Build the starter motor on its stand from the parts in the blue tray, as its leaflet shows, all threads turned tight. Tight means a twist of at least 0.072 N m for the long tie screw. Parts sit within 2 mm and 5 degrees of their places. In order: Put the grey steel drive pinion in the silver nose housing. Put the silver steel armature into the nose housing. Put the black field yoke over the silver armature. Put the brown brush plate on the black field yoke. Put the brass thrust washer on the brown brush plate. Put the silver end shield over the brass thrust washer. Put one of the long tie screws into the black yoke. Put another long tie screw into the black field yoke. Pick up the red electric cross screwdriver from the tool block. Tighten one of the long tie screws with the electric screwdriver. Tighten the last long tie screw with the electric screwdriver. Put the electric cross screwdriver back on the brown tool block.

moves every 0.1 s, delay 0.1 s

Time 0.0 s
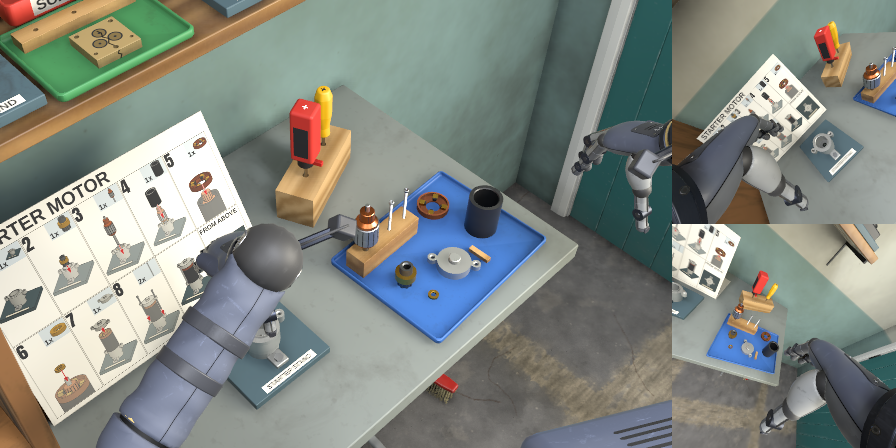C549 R592700441500600500450500587096t515488623i521606624m504606625r487607622l472604602e662701393 L476720414500600500549500413096t515512623i521394624m504394625r487393622l472396602e446703330

hold
Le504510502
Le511523506
Le517530509
Le520530510
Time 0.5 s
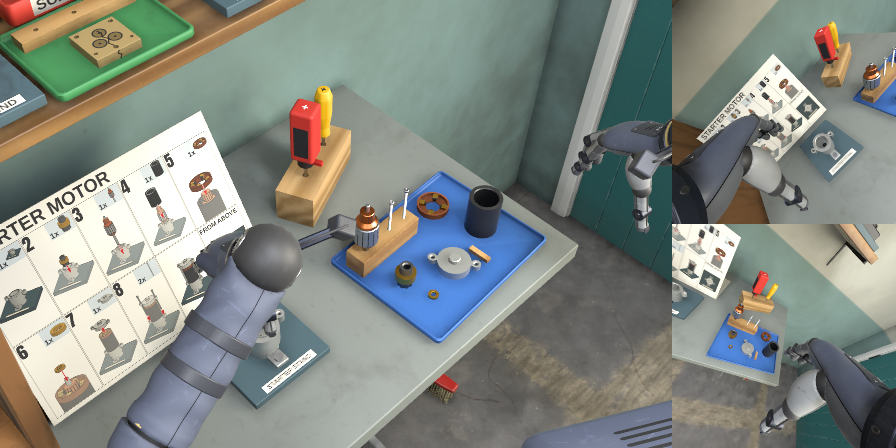C549 R592700441500600500450500587096t515488623i521606624m504606625r487607622l472604602e662701393 L476720414500600500549500413096t515512623i521394624m504394625r487393622l472396602e448707332

Le523530510
Le526530510
Le528526511
Le528523510
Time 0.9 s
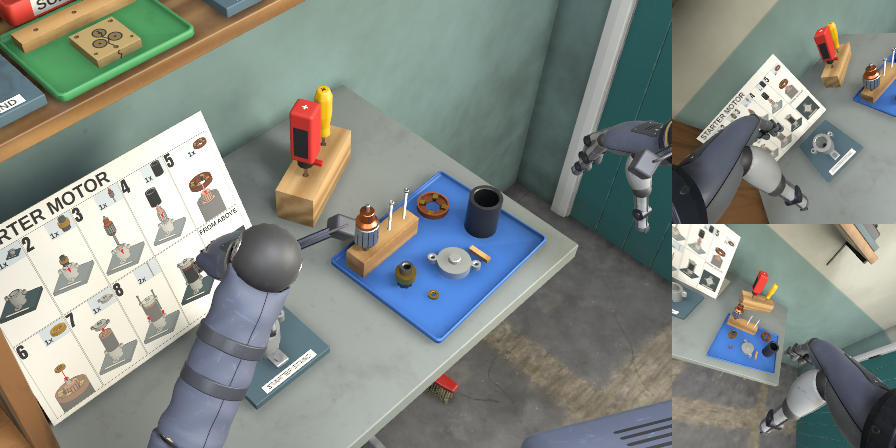C549 R592700441500600500450500587096t515488623i521606624m504606625r487607622l472604602e662701393 L476720414501600500549500413096t515512623i521394624m504394625r487393622l472396602e458720336

Le525517509
hold
hold
hold
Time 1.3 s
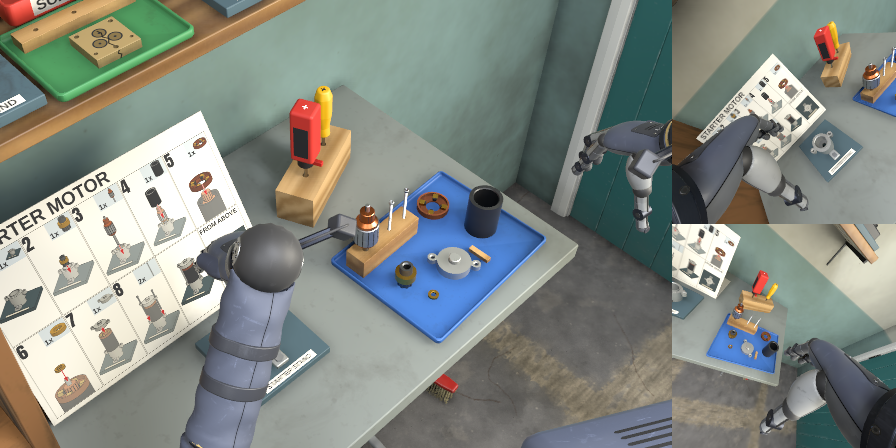C549 R592700441500600500450500587096t515488623i521606624m504606625r487607622l472604602e662701393 L476720414500600500549500413096t515512623i521394624m504394625r487393622l472396602e467727339

B502500500
B511500500
B526500500
B538500500
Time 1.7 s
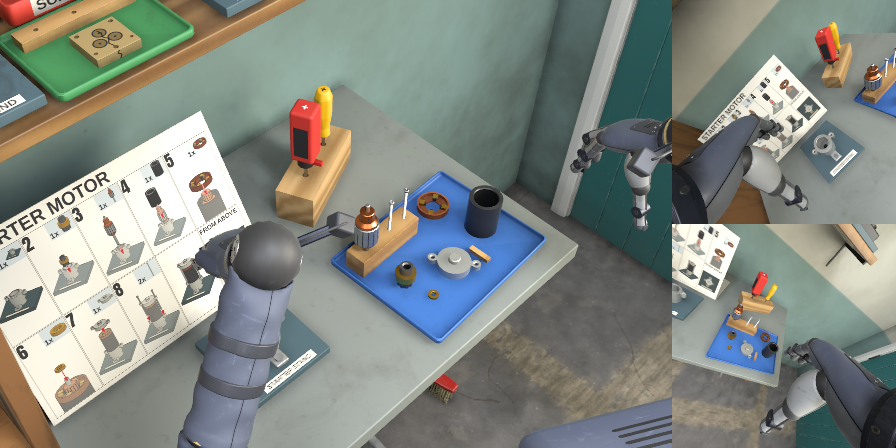C549 R591699442500600501450499587096t515488623i521606624m504606625r487607622l472604602e661701395 L475720416500600500549500413096t515512623i521394624m504394625r487393622l472396602e466727340

R496503506 B540500500
B531500500
B515500500
hold
